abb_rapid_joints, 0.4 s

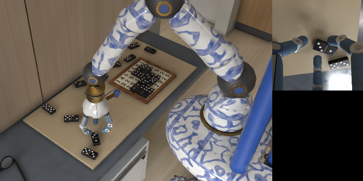R joints -33 39 -1 113 0 28 -106, 423 226 48, 1 0 -100, -74 68 -1, 42, tips 0 -29 147, 25 14 147, -26 15 147. Torso joints 527. Base. Camera -147 835 995, 41 -61 -68, -80 -60 5
MoveAbsJ [-32.9,38.7,-1.0,112.7,0.4,28.2,-105.5], vmax, fine, tool0;
g_MoveTo 42.3;
Set_thumb [0.0,-28.9,147.1];
Set_index [25.2,14.5,147.0];
Set_middle [-25.6,14.7,146.8];
Set_torso [526.5];
Set_base [0.0,0.0,0.0];

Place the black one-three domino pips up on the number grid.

MoveAbsJ [-33.1,40.1,0.8,110.9,-1.2,28.9,-108.1], vmax, fine, tool0;
Set_thumb [0.0,-29.5,147.3];
Set_index [25.1,14.4,147.1];
Set_middle [-25.6,14.5,146.9];
